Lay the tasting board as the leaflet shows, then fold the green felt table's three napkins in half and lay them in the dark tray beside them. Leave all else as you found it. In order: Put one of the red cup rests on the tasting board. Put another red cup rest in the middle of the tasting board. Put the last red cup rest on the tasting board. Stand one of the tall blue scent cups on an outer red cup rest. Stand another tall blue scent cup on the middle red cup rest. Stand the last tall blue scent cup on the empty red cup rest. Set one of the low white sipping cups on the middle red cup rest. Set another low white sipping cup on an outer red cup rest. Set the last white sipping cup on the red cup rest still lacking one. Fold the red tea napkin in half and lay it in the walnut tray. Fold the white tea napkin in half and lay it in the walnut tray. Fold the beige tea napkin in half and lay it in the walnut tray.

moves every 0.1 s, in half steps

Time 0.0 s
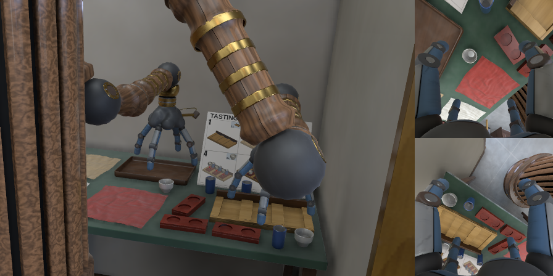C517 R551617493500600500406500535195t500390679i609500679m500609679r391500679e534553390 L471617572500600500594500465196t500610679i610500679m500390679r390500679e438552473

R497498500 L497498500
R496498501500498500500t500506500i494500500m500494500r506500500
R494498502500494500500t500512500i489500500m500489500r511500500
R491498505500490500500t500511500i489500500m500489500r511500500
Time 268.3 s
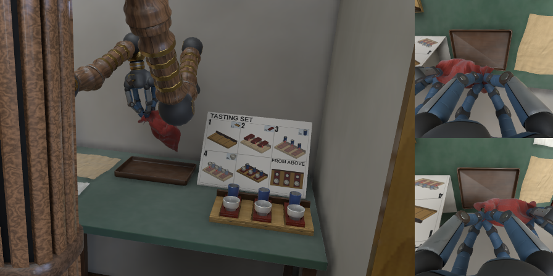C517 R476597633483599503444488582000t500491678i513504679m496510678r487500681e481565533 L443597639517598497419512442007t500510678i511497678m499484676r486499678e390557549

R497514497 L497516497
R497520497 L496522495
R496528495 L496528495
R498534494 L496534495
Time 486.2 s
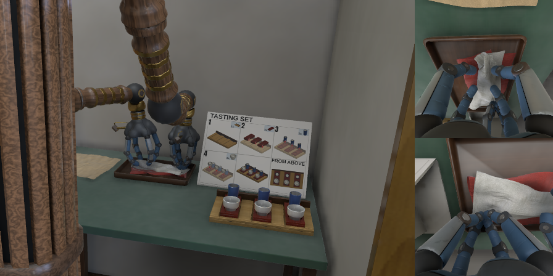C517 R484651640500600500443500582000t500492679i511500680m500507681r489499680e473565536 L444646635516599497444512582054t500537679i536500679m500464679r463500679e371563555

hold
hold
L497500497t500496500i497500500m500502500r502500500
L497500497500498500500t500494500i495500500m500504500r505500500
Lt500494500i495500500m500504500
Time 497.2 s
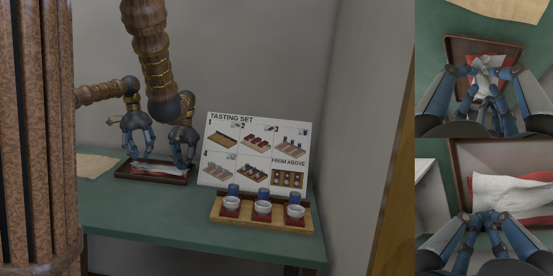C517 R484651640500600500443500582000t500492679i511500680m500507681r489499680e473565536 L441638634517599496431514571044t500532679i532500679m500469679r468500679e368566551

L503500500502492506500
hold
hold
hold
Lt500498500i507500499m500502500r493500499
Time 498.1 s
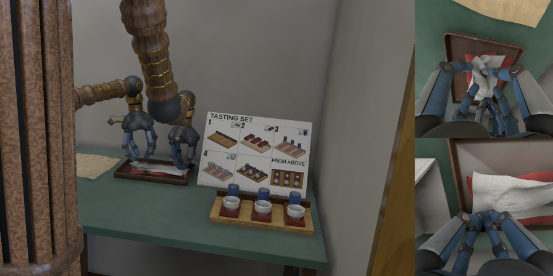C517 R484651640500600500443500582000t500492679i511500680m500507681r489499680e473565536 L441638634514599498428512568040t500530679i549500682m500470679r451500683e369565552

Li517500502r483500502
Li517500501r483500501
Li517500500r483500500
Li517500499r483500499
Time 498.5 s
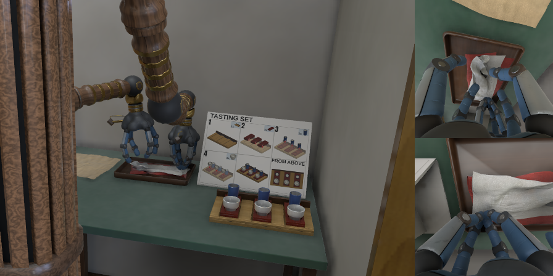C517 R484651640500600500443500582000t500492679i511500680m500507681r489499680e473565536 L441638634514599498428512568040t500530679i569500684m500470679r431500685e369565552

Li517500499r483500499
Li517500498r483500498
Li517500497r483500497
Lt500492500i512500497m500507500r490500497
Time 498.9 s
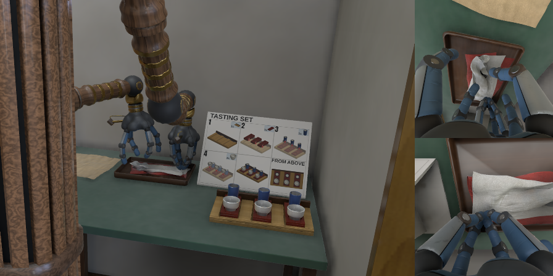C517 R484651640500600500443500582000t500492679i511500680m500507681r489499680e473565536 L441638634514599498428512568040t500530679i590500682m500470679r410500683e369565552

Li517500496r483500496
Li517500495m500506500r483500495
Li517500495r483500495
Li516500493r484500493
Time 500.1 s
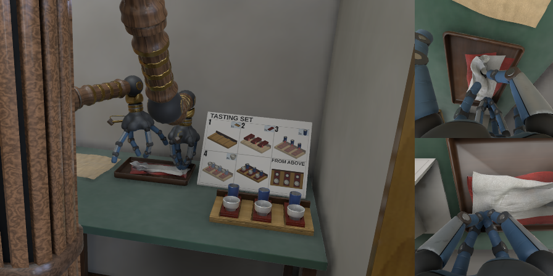C517 R484651640500600500443500582000t500492679i511500680m500507681r489499680e473565536 L441638634514599498428511568025t500522679i634500665m500477679r366500665e369565552

L502514496509498505500
L504516492509500505500
L502516493509500505500
L503516495509498505500
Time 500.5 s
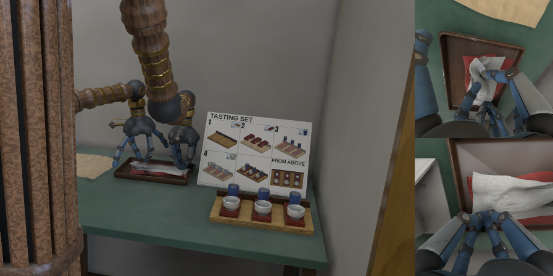C517 R484651640500600500443500582000t500492679i511500680m500507681r489500680e473565536 L442642634510599505427503568025t500522679i634500665m500477679r366500665e370567549

L503516495509498505500
L502508496507500502500
hold
hold
Li506500495r495500496
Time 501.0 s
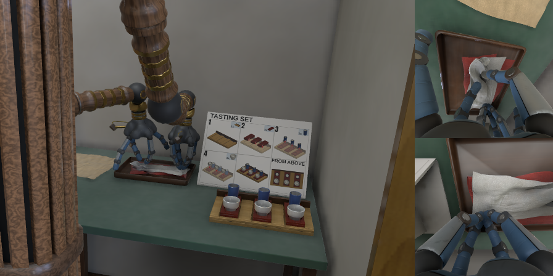C517 R484651640500600500443500582000t500492679i511500680m500507681r489499680e473565536 L443644633508599509427500568025t500522679i634500665m500477679r366500665e370568547

hold
Li505500496
hold
hold
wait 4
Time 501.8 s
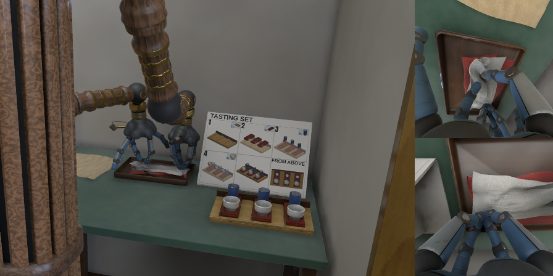C517 R484651640500600500443500582000t500492679i511500680m500507681r489500680e473565536 L443644633508599509427500568025t500522679i639500661m500477679r361500661e370568547

L499506498498500501500
L499512498495500504500
L500512500495500504500
L500512500495500504500
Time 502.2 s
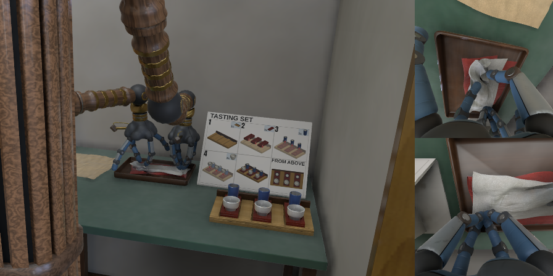C517 R484651640500600500443500582000t500492679i511500680m500507681r489499680e473565536 L443646634506600507427500568025t500522679i639500661m500477679r361500661e371566549

L499514498495500504500
L500510500497500503500
L499504498
hold
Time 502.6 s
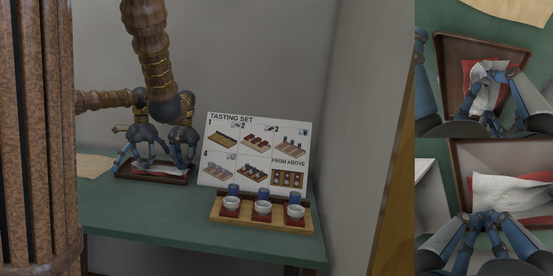C517 R484651640500600500443500582000t500492679i511500680m500507681r489499680e473565536 L443649634504600504427500568025t500522679i639500661m500477679r361500661e373564552

hold
hold
Lt500486496m500510497
Lt500485496m500512495
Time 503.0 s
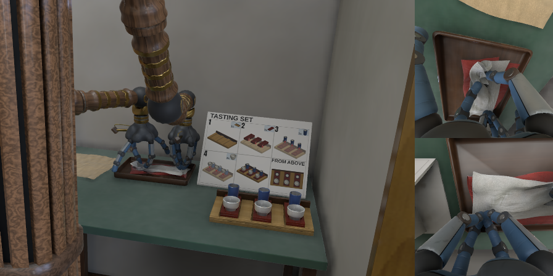C517 R484651640500600500443500582000t500492679i511500680m500507681r489499680e473565536 L443649634504600504427500568013t500515677i639500661m500482677r361500661e373564552

Lt500484494m500512494
Lt500483492m500512494
Lt500485492m500511494
Lm500511494
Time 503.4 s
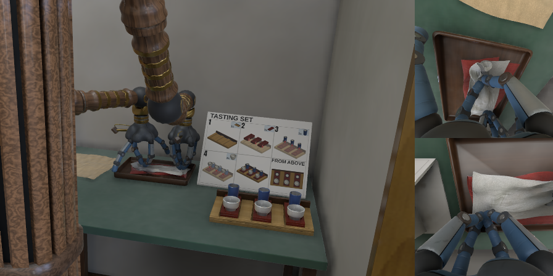C517 R484651640500600500443500582000t500492679i511500680m500507681r489499680e473565536 L443649634504600504427500568000t500506676i639500661m500486676r361500661e373564552

Lm500512494
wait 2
L497496500
L496492501
L495486504
L494484502498500501500
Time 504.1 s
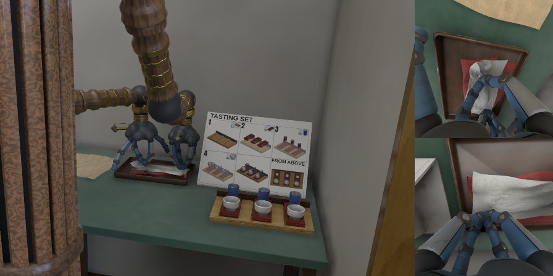C517 R484651640500600500443500582000t500492679i511500680m500507681r489499680e473565536 L442647634504600504427500568000t500506676i639500661m500486676r361500661e373564552

L494482502
L494482502
L495484504
L496488501
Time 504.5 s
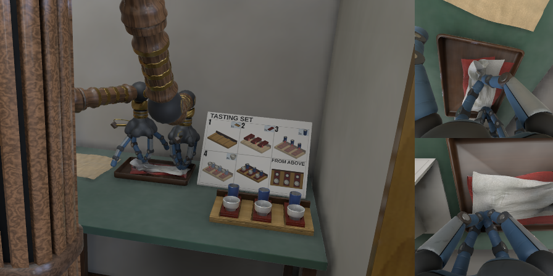C517 R484651640500600500443500582000t500492679i511500680m500507681r489499680e473565536 L442644635503600503427500568000t500506676i639500661m500486676r361500661e373564552

hold
L499498498501500502500
hold
L499498498
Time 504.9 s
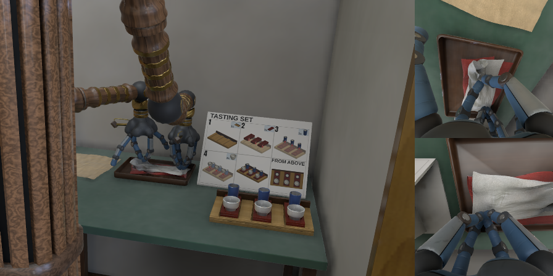C517 R484651640500600500443500582000t500492679i511500680m500507681r489499680e473565536 L441644635503600504427499568000t500506676i639500661m500486676r361500661e373563552

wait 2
L499494498500500497500
L500490497
L499486496499500496500
L499480496499502493500
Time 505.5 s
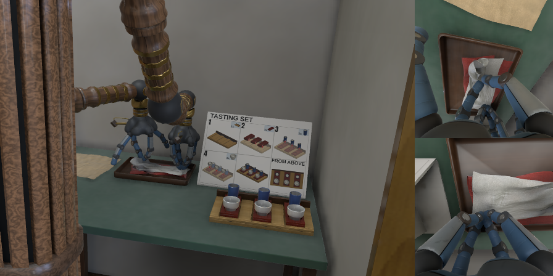C517 R484651640500600500443500582000t500492679i511500680m500507681r489499680e473565536 L442642635505600504427501568000t500506676i639500661m500486676r361500661e372564552

L500476497498502491500
L502472496498500491500
L503470495498500491500
L505472493500500490500
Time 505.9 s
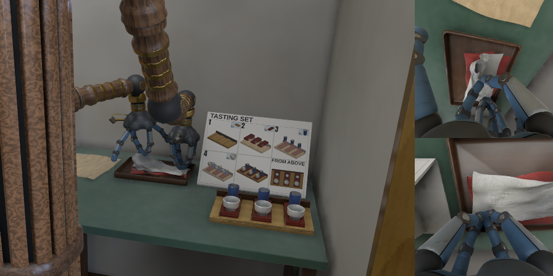C517 R484651640500600500443500582000t500492679i511500680m500507681r489499680e473565536 L443636634511599503427506569000t500506676i639500661m500486676r361500661e370566550

L505472493499500493500
L504472492
L504474492
L505480493
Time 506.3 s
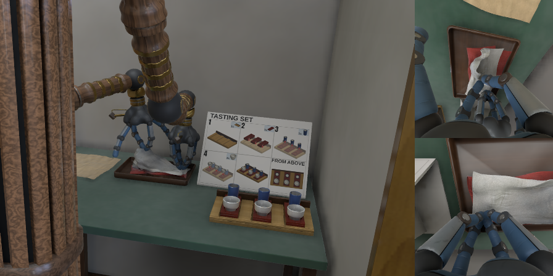C517 R484651640500600500443500582000t500492679i511500680m500507681r489499680e473565536 L444630633514599503428509568000t500506676i639500661m500486676r361500661e369567549

L503486495
L502488496
hold
hold
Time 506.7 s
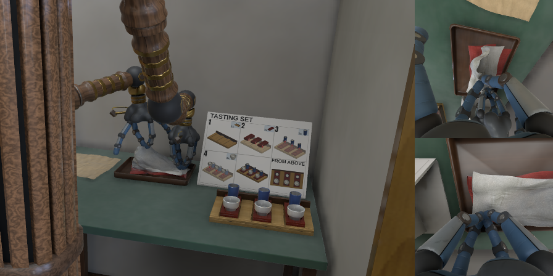C517 R484651640500600500443500582000t500492679i511500680m500507681r489499680e473565536 L445628632514599502428509568000t500506676i639500661m500486676r361500661e369566549

L499498498
hold
L497498497
L498498494
L498496488
L498492481
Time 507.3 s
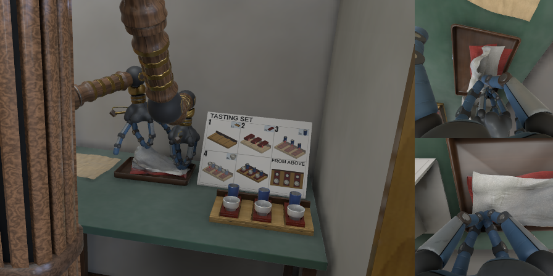C517 R484651640500600500443500582000t500492679i511500680m500507681r489499680e473565536 L445628631514599502428509568000t500506676i639500661m500486676r361500661e369567549

L496490475
L496490475
L496492475498500501500
L497492480
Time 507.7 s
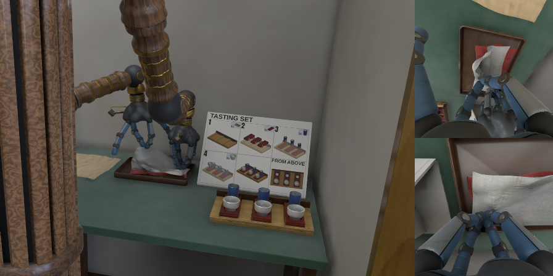C517 R484651640500600500443500582000t500492679i511500680m500507681r489500680e473565536 L445626626514599502428509568000t500502673i639500661m498485677r361500661e368569545

L497494487m502514492
L498498494500500500500m502514492
L497498497
hold
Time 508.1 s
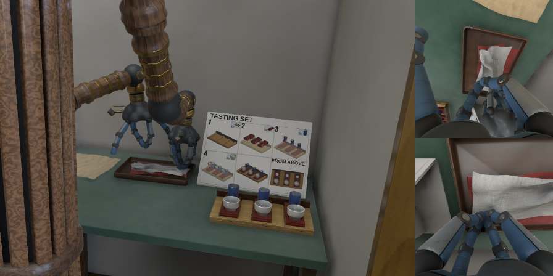C517 R484651640500600500443500582000t500492679i511500680m500507681r489500680e473565536 L444626625514599502428509568000t500500672i639500661m499487676r361500661e367570544

hold
R499498498
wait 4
Lt500505504m501502500
Lt500510501m501493501
Lt500510501
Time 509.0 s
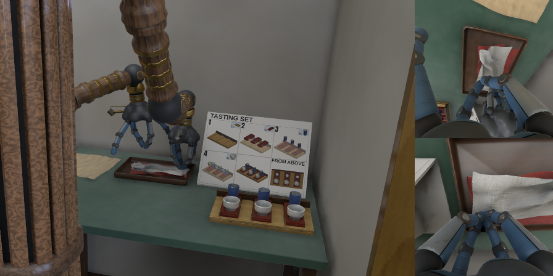C517 R484650640500600500443500582000t500492679i511500680m500507681r489500680e473565537 L444626625514599502428509568000t500505674i639500661m499486677r361500661e367570544

Lt500510501m501493501
Lt500514504m501492501
Lt500516504m501492501
Lt500514503m500492501
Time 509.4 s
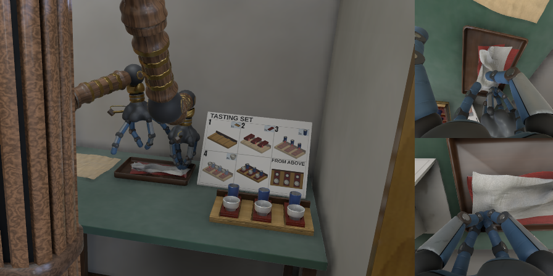C517 R484650640500600500443500582000t500492679i511500680m500507681r489500680e473565537 L444626625514599502428509568026t500521677i639500661m500476678r361500661e367570544

Lm500494501
Lt500504501
hold
hold
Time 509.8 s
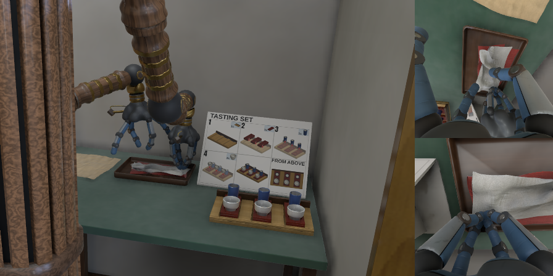C517 R484650640500600500443500582000t500492679i511500680m500507681r489500680e473565537 L444626625514599502428509568040t500530679i639500661m500470679r361500661e367570544

L496500501497502497500
L494504505496506495500
L492506509495510491500
L490510510492514486500
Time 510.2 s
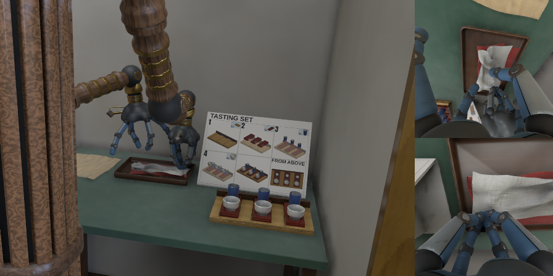C517 R484650640500600500443500582000t500492679i511500680m500507681r489500680e473565537 L444627626519598498432514572040t500530679i639500661m500470679r361500661e367569545

L487512516487516484500
L485514520486518483500
L487514518487520480500
L485518517487520480500
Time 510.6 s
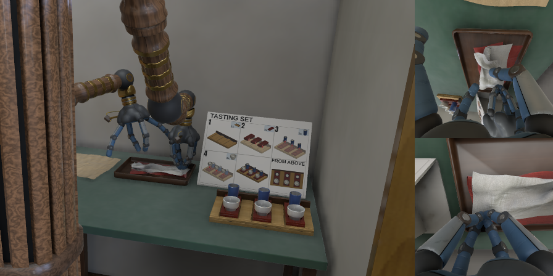C517 R484650640500600500443500582000t500492679i511500680m500507681r489500680e473565537 L441631630530594484446531579040t500530679i639500661m500470679r361500661e365567551

L487516518488520482500
L487516518486520483500
L487512516489518483500
L490510513492514486500
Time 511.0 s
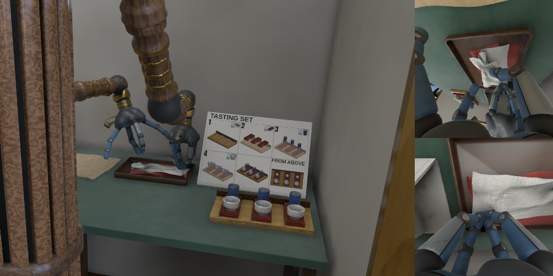C517 R484650640500600500443500582000t500492679i511500680m500507681r489499680e473565536 L439634633539587470463544582040t500530679i639500661m500470679r361500661e365561560

L492508509492510491500
L494504505495508494500
hold
L497498500
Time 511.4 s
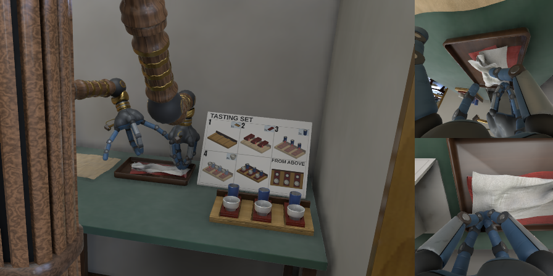C517 R484650640500600500443500582000t500492679i511500680m500507681r489500680e473565536 L439635635540585466469548582040t500530679i639500661m500470679r361500661e366556565

hold
hold
L499500496501498502500
L501500494504494505500
L502502493505490509500
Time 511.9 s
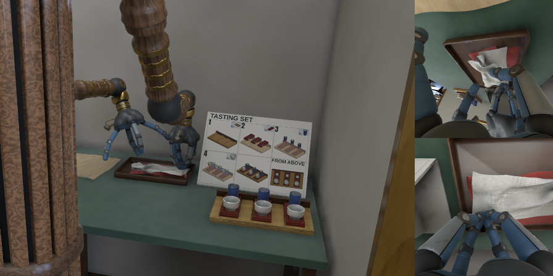C517 R484650640500600500443500582000t500492679i511500680m500507681r489499680e473565536 L439636635540586468466546582040t500530679i639500661m500470679r361500661e366557564

L501504492506488513500
L502504490505486516500
L502504490508484519500
L502508490509484521500
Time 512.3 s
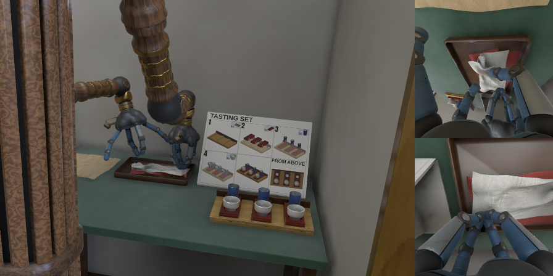C517 R484650640500600500443500582000t500492679i511500680m500507681r489500680e473565536 L439637634532592476452538579040t500530679i639500661m500470679r361500661e366561559

L504508489509484521500
L505506491508482519500
L502508490509482518500
L504508492509484518500
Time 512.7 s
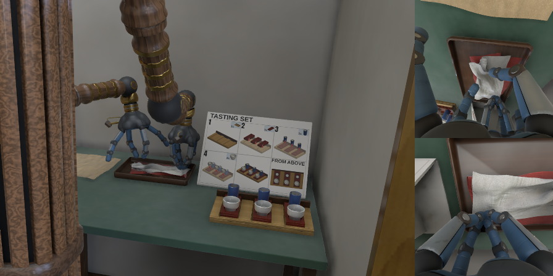C517 R484650640500600500443500582000t500492679i511500680m500507681r489500680e473565536 L440639632520597485437525574040t500530679i639500661m500470679r361500661e368563555

L504508492508484519500
L504512492507486515500
L504520489506490511500
L502524490502496506500
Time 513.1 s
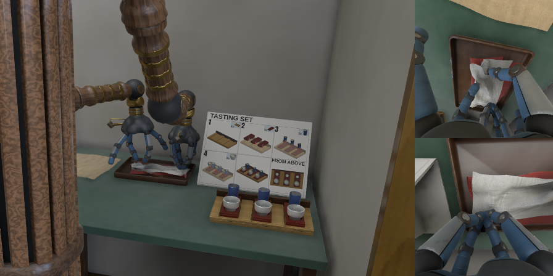C517 R484650640500600500443500582000t500492679i511500680m500507681r489500680e473565537 L441643631510599492428513568040t500530679i639500661m500470679r361500661e370564554

L501524494
L499520496
L499512496
L500504497
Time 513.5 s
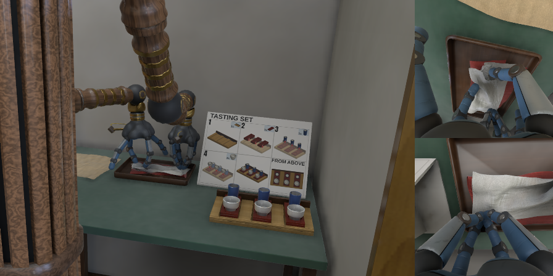C517 R484650640500600500443500582000t500492679i511500680m500507681r489500680e473565536 L441647630509599491427513567040t500530679i639500661m500470679r361500661e371563554

L499500498
hold
hold
hold
L500496497504500505500
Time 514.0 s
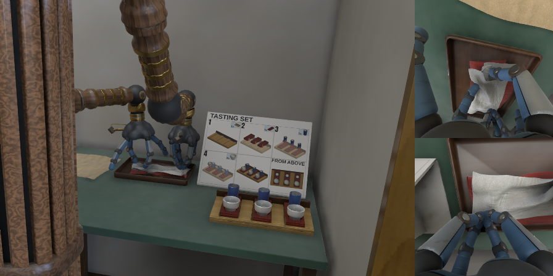C517 R484650640500600500443500582000t500492679i511500680m500507681r489500680e473565536 L441648630509599492427512568040t500530679i639500661m500470679r361500661e371563554

L502496496509500508500
L503496495510500510500
L502496496510500510500
hold
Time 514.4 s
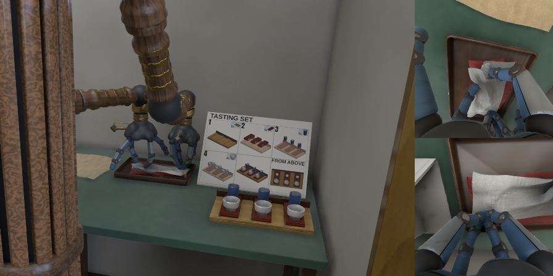C517 R484650640500600500443500582000t500492679i511500680m500507681r489500680e473565536 L442647630502600499427502568040t500530679i639500661m500470679r361500661e372564552

hold
hold
Lt500491501m500507500
Lt500487499m500512496
Lt500485496m500513495
